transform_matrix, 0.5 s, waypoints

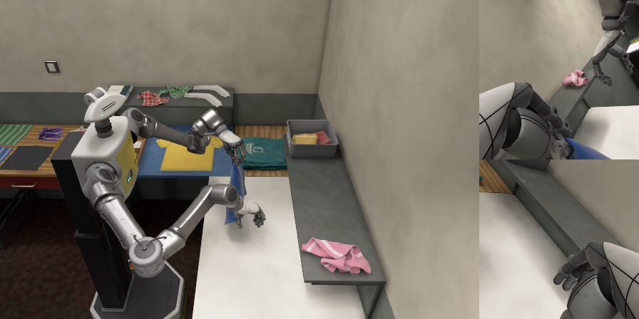R 655 -245 368, -4 0 -100, 93 38 -3, 52, tips 13 18 134, 25 86 135, 6 87 135, -11 88 132. L 609 48 460, 28 -23 -93, -71 61 -36, 0, tips 17 -42 135, 28 -56 136, 5 -58 136, -11 -54 129. Base. Camera 633 -1286 1485, -1 80 -61, 100 1 0
right matrix: -0.378 0.925 -0.036 0.655 0.926 0.378 -0.001 -0.245 0.013 -0.034 -0.999 0.368; gripper: 0.052; thumb: 0.013 0.018 0.134; index: 0.025 0.086 0.135; middle: 0.006 0.087 0.135; ring: -0.011 0.088 0.132
left matrix: -0.650 -0.706 0.282 0.609 -0.760 0.607 -0.230 0.048 -0.009 -0.364 -0.931 0.460; gripper: 0.000; thumb: 0.017 -0.042 0.135; index: 0.028 -0.056 0.136; middle: 0.005 -0.058 0.136; ring: -0.011 -0.054 0.129
base: 0.000 0.000 0.000

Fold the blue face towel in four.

right matrix: -0.489 0.856 -0.168 0.661 0.869 0.494 -0.018 -0.199 0.068 -0.155 -0.986 0.352; gripper: 0.056; thumb: 0.012 0.014 0.134; index: 0.025 0.087 0.135
left matrix: -0.809 -0.538 0.237 0.601 -0.585 0.776 -0.236 0.054 -0.057 -0.329 -0.942 0.457; thumb: 0.021 -0.076 0.118; index: 0.021 -0.037 0.126; middle: 0.005 -0.048 0.130
